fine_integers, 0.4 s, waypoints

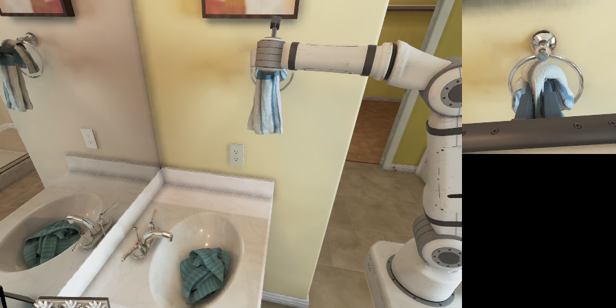R 558 -313 1540, 7 -97 -23, -100 -8 1, 12. Camera 499 548 1694, 18 -84 -51, -98 -21 0
55829,-31285,154015,14431,-13298,11372,1188

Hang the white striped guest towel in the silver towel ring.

55818,-39978,151777,14482,-12414,12292,620
